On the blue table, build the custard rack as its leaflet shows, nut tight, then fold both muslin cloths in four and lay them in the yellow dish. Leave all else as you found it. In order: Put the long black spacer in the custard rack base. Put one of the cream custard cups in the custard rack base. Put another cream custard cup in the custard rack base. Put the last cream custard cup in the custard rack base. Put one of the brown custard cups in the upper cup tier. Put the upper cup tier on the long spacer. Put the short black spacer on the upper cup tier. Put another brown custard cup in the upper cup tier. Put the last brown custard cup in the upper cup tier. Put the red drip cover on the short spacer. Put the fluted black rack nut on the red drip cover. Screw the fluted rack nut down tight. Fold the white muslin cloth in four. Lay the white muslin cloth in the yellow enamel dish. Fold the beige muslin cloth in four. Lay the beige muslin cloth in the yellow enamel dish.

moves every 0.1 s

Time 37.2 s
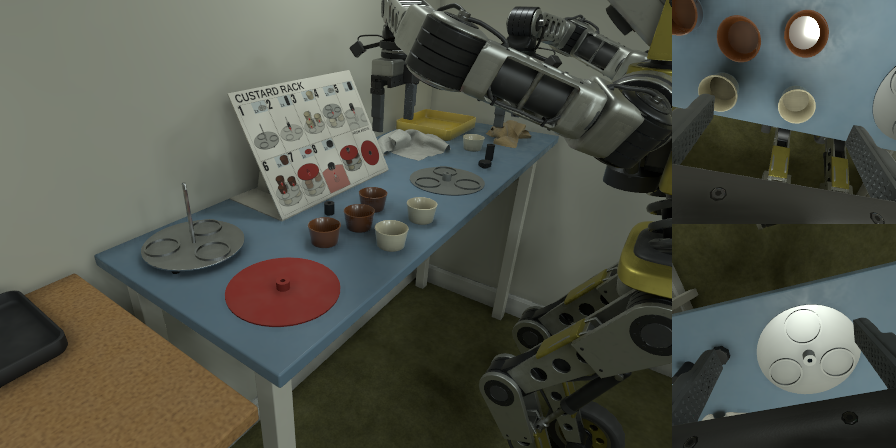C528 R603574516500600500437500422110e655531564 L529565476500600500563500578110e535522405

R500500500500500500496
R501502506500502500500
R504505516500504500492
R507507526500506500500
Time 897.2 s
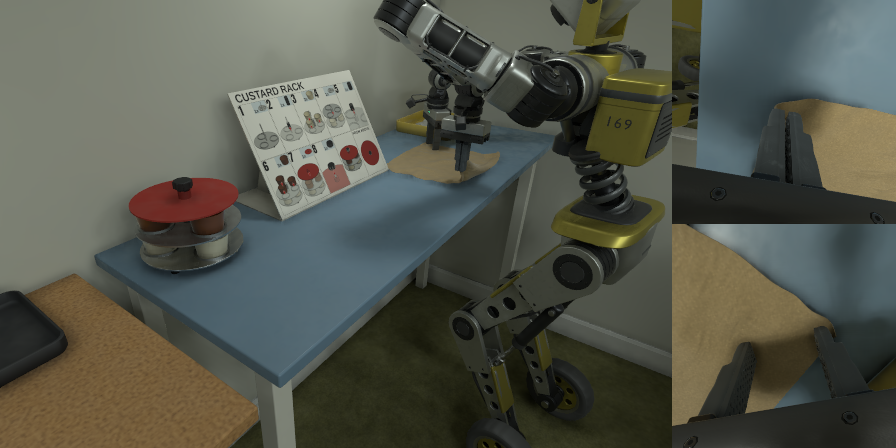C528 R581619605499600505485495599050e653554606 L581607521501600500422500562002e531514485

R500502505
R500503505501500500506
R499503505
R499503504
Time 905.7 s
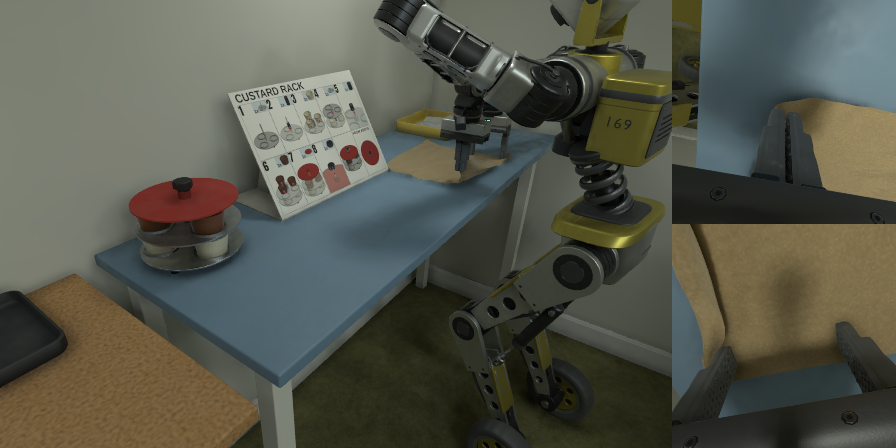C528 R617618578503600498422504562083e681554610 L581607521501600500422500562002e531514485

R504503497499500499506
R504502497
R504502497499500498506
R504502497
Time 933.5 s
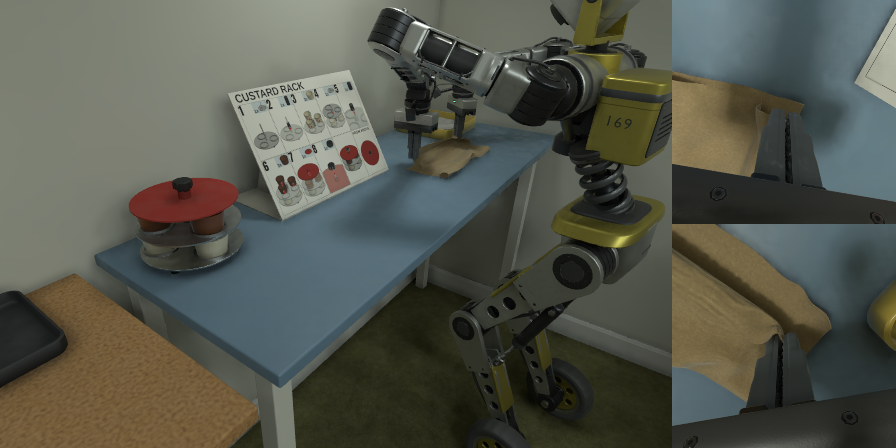C528 R599611602500600500483500599002e671549610 L555610551501600501417500556002e528524491

R498507502 L497508502
R500502501501501500500
hold
hold
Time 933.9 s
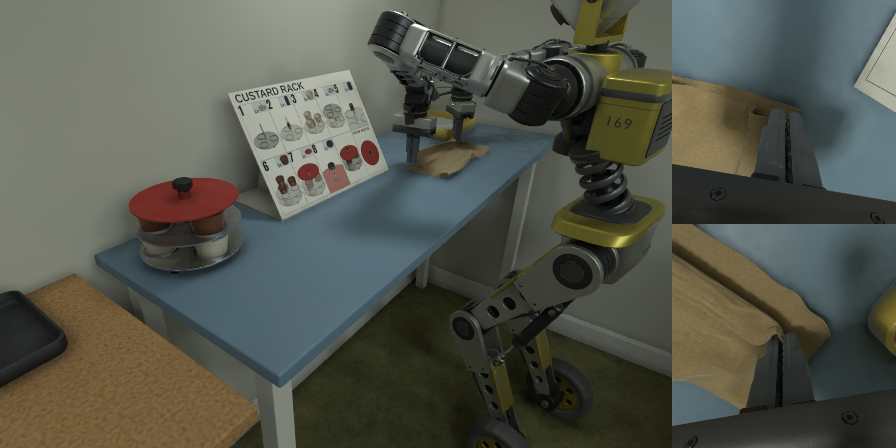C528 R599613602500600501486499599002e670550610 L554612551500600500417500555002e529525492

hold
R504492496499497500500 L505491496500501500500
R508483493499495500500 L509481492
R510479491500494500500 L511477491501502500500
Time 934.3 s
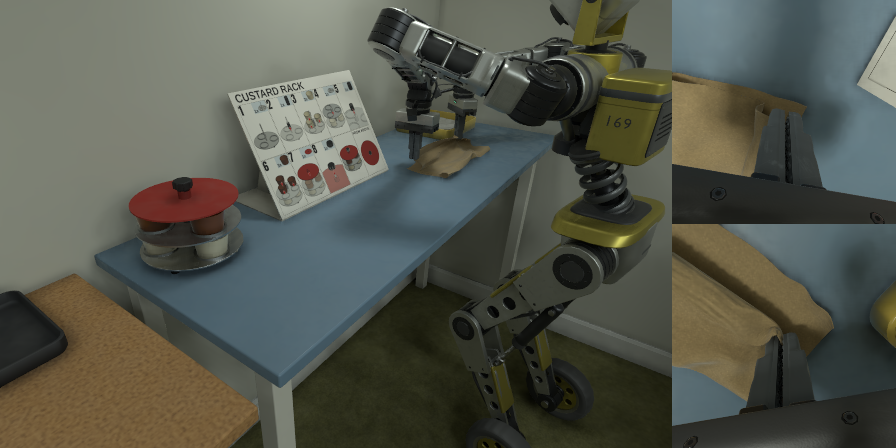C528 R600610601500600500483500598002e672548610 L556610550500600500417500556002e529523490

R510481491500493499500 L511479491
R511482491499493499500 L511481491500502499500e504486492
R512483490499493500500 L513482490e504486492
R513485489500493500500 L515483489499501500500
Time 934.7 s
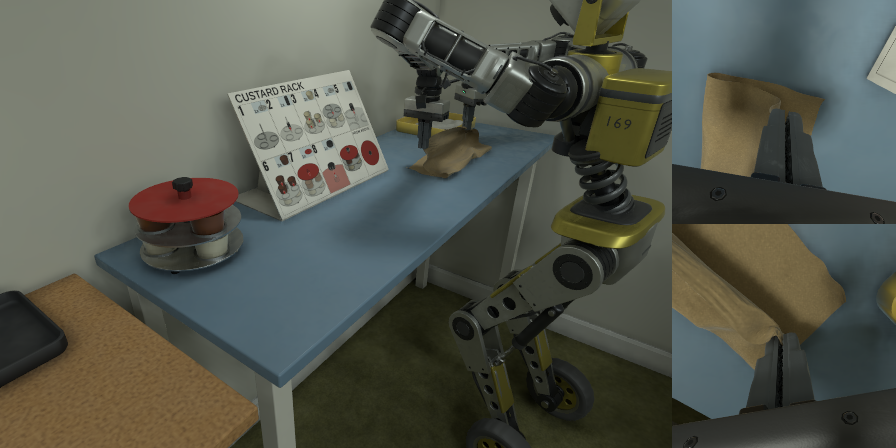C528 R605601596500600499471501596002e676545610 L562599545500600501419500558002e530517486

R513487488500492499500 L515485488
R514489488500491499500 L516487487
R515490488500491500500 L516489486
R516492487500491500500 L517491485
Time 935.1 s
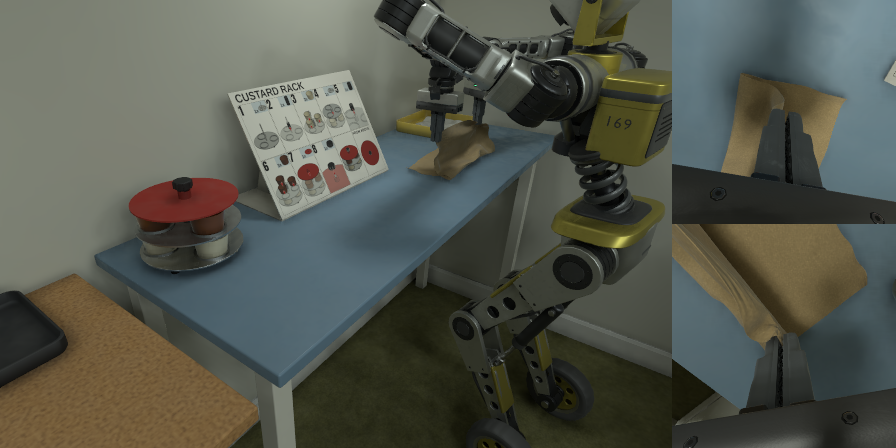C528 R612596591500600500459500591002e681543610 L568593540500600500419500559002e531513483

R516494486500491500500e512496499 L518493485
R516497487500492500500e513496499 L517496486
R515499488499493500500e512499499 L516499487
R514501488499494499500e509500499 L515501488
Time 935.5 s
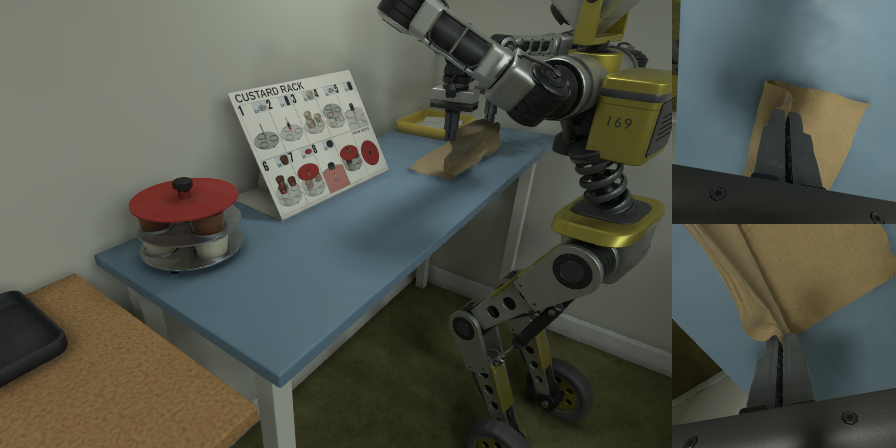C528 R618594585500600500448500585002e687542609 L576591533500600500419500559002e532509482

R514503488500494499500 L514503488
R511504490500494500500 L511504490
R507504494500495500500 L508504494
R502504499500498500500 L502504498
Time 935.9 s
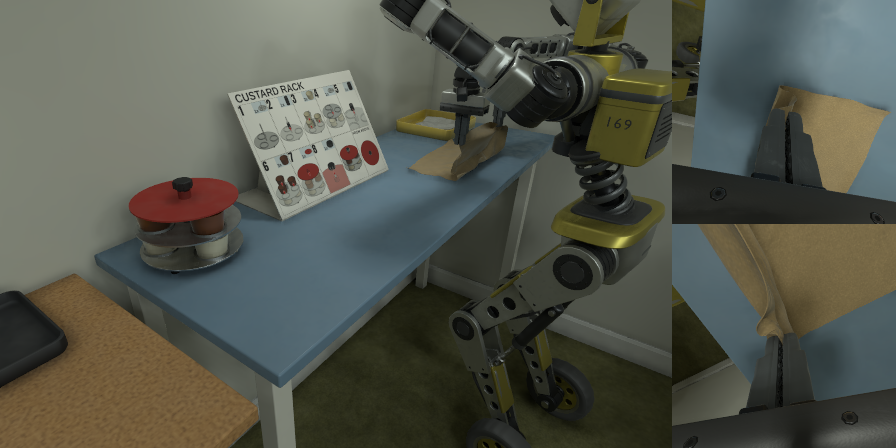C528 R623595581500600500441500581002e690542609 L581593529500600500419500559002e533509483

R497504503500502500500 L496504503
R492504506500504500500 L491505507
R488505509500505500500 L488505509
R487505511500505500500 L487505511e498503501
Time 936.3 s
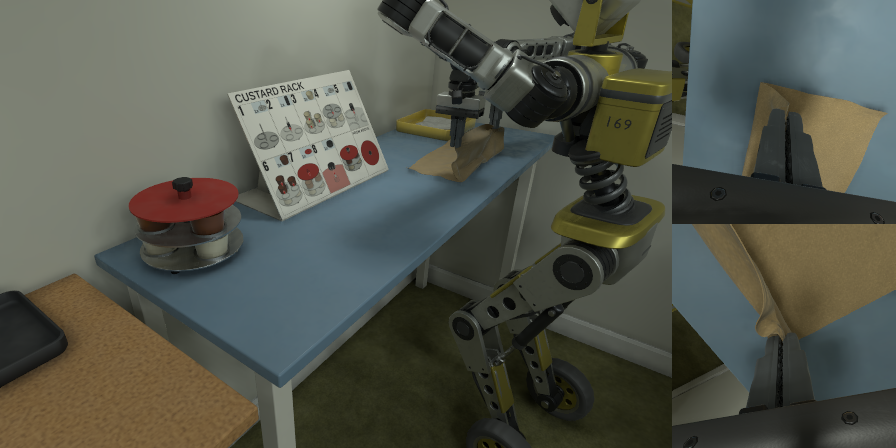C528 R620597583500600499445501584002e687543609 L578595532500600500419500559002e532511483

R487505511500504500500 L487505511e499503502
R487505511500505500500 L486506511e497505502
R487506511500506500500 L485507512
R487507511501506500500 L486507512
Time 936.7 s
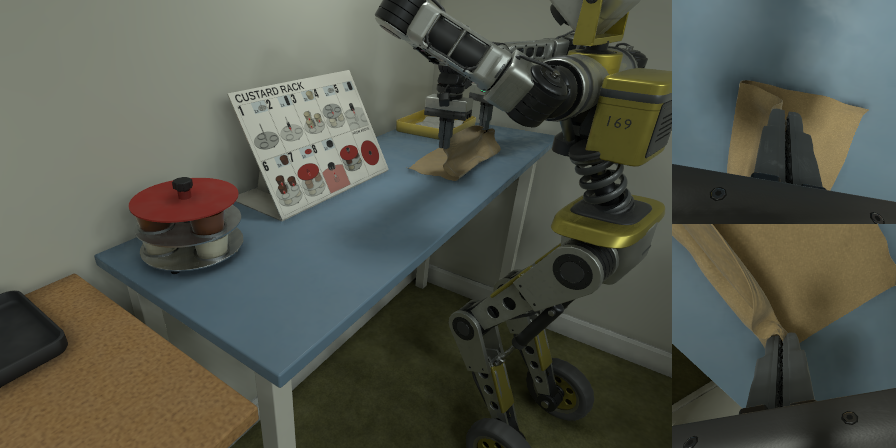C528 R614600588501600499452501588002e683544610 L572598537500600500419500559002e531513485

R487507511501506500500 L487507511
R487507511500506501500 L486508511
R488508511500506501500 L486509511
R489508510500506500500 L488509510
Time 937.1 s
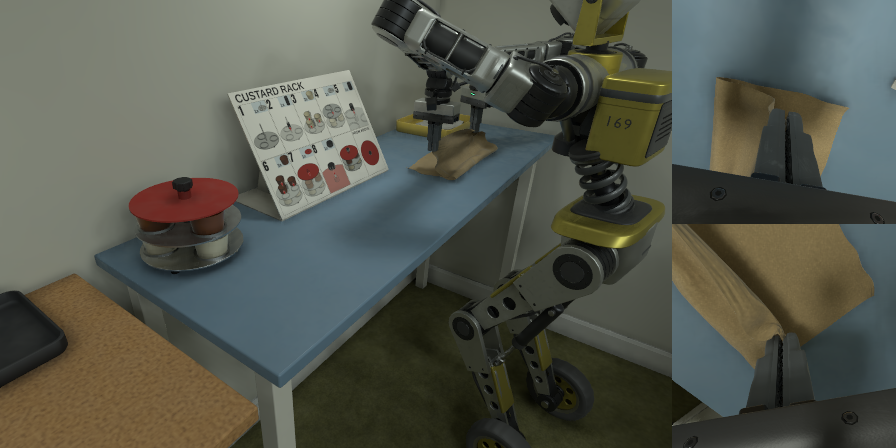C528 R609603593500600499460501592002e679546610 L566601542500600500419500559002e530517486

R490507508500506500500 L489509509
R490507508500506500500 L490509508
R491508508501506500500 L490509508
R491509508501506500500 L490509509
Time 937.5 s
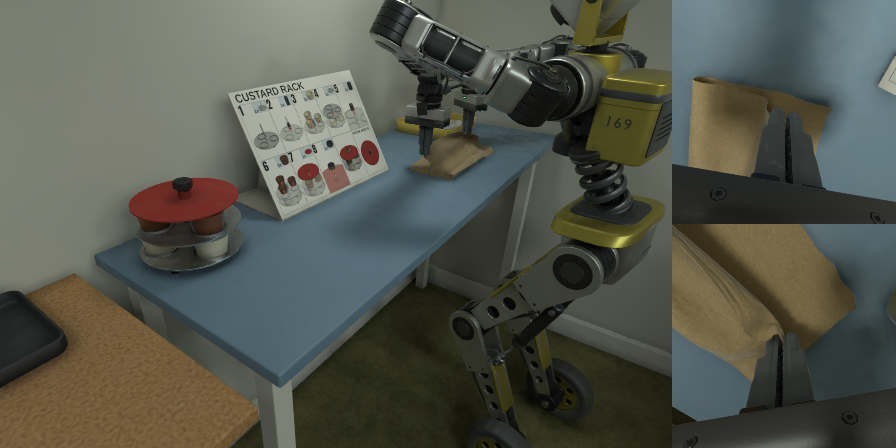C528 R605606597500600500469501595002e675547610 L561605546500600500419500559002e529520488

R491509508500506500500 L490510508
R492508507500507500500 L490510507
R492508506500507500500 L491510507
R492509506500507500500 L492510507
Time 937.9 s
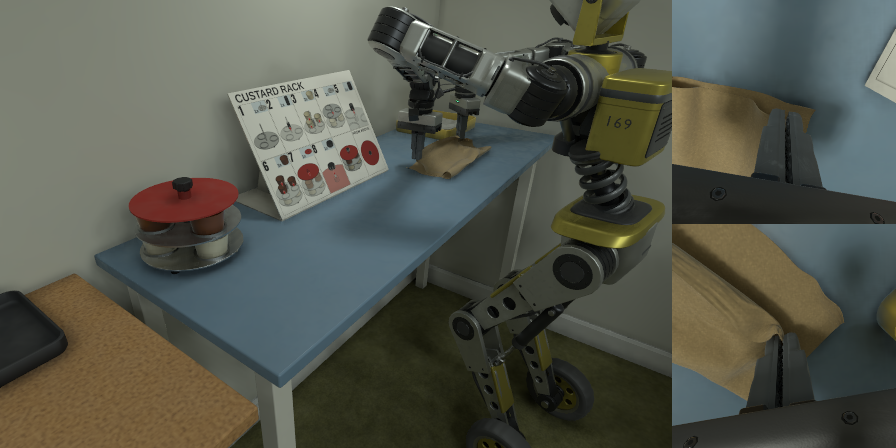C528 R601610600501600499478501598002e672549610 L557610549500600500419500559002e529523490

R493509507500506500500 L492509506
R496505504501504501500 L495505503
L499502501
L500500500
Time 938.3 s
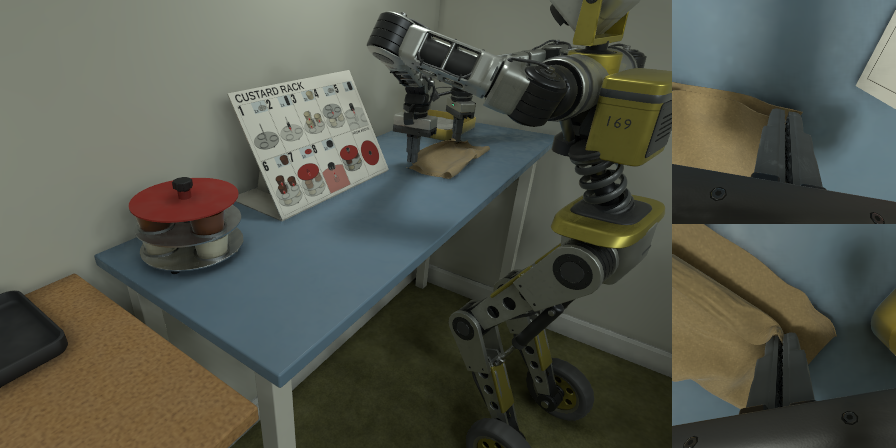C528 R599613602500600500484500599002e670550610 L555612551500600500419500559002e528525492

hold
hold
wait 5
R500503501499500499500 L500503500
R500505501 L499506500e502500504
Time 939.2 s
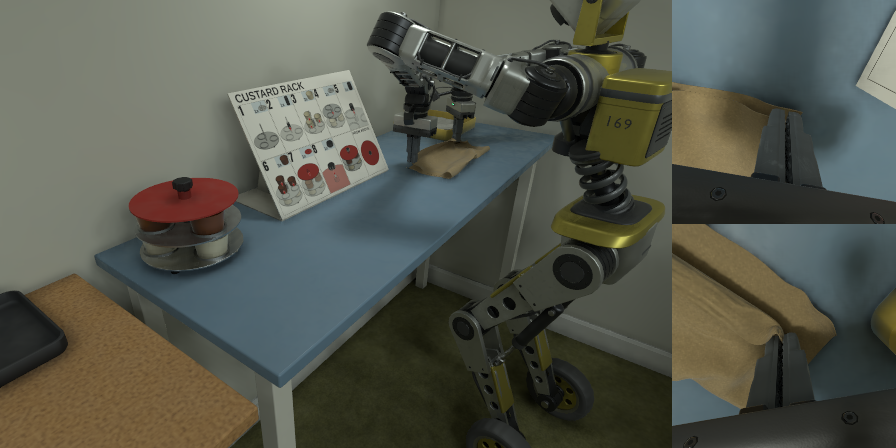C528 R599613602500600499484501599002e670551610 L555613551500600500419500559002e528525492

R500506501 L499507500
R501506501 L500506501
R501506501 L499507500
R500506501 L499507500
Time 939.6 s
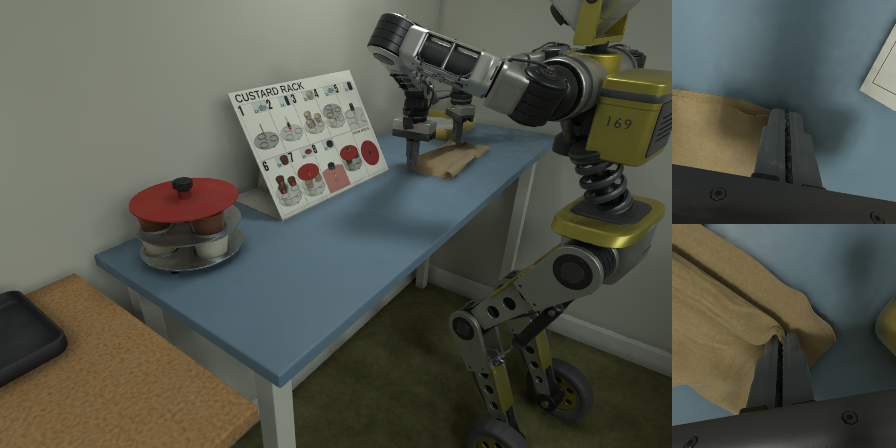C528 R599616602501600499484501599002e670552610 L554616551500600500419500559002e529526493

R500504501
hold
hold
hold
R500500500500500500510 L500500500500500500508
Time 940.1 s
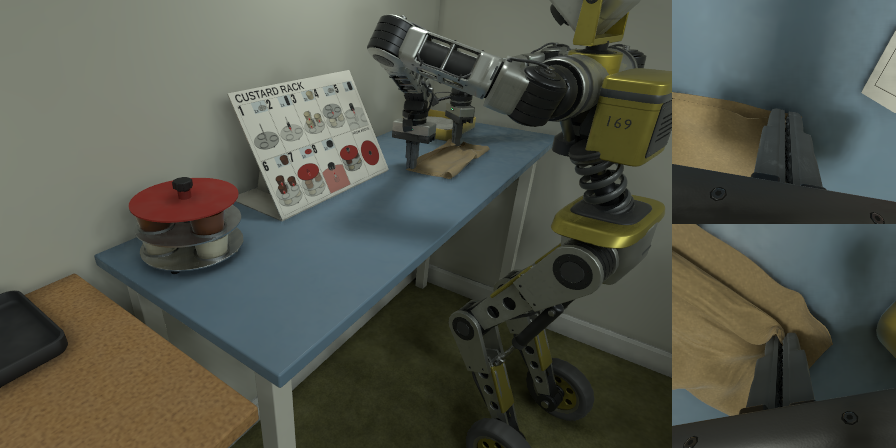C528 R599617602501600499484501599002e670552610 L554617551500600500419500559002e529527493

R500500500500500500508
hold
hold
R500500500500500500514 L500500500500500500508
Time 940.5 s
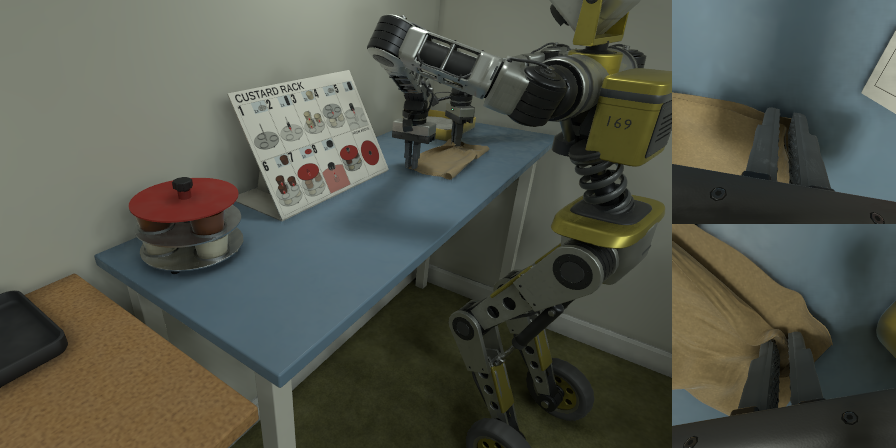C528 R599617602501600499484501599010e670552610 L554617551500600500419500559010e529527493

hold
hold
hold
R500500500500500500516 L500500500500500500506
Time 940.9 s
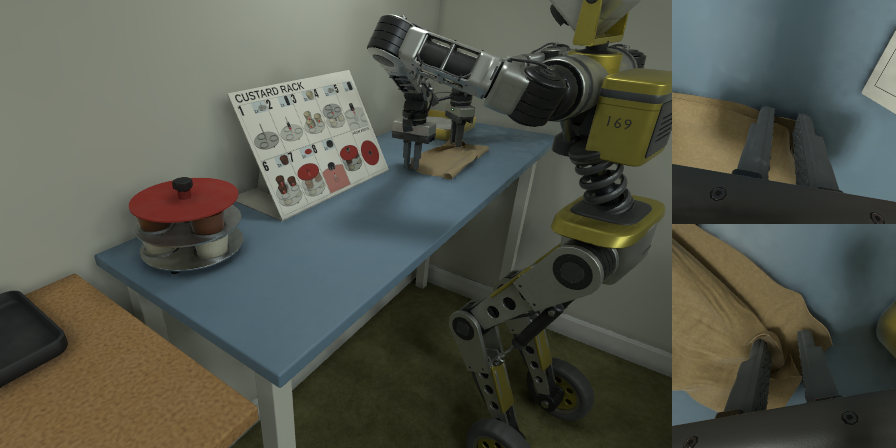C528 R599617602501600499484501599024e670552610 L554617551500600500419500559018e529527493

hold
hold
hold
R500500500500500500516
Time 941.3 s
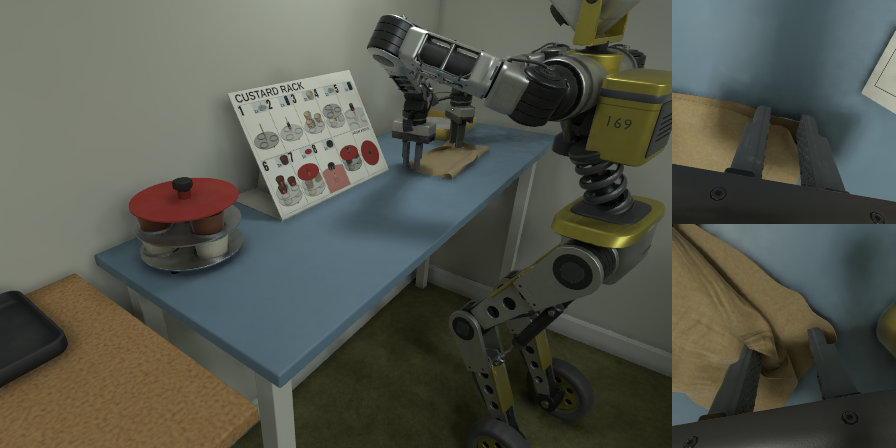C528 R599617602501600499484501599054e670552610 L554617551500600500419500559024e529527493

hold
L500500500500500500503
hold
R500500500500500500514
